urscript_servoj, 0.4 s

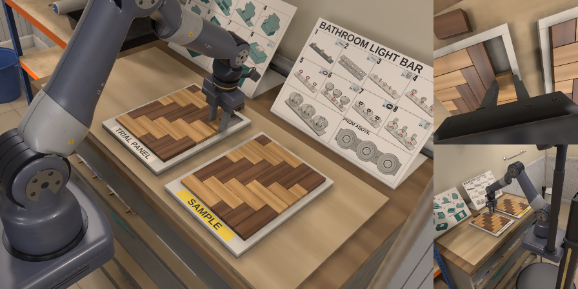R joints 0 44 78 5 58 -2, 562 17 55, 0 8 -100, -1 -100 -8, 34. Torso joints 526. Base. Camera -104 -591 741, 56 51 -65, 72 -69 8
servoj([0.0023, 0.7719, 1.3637, 0.0960, 1.0050, -0.0404])
rq_move(177)
set_torso([0.526])
set_base([0.000, 0.000, 0.0000])

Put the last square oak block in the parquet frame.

servoj([0.0013, 0.7795, 1.3702, 0.0971, 0.9911, -0.0411])
rq_move(254)
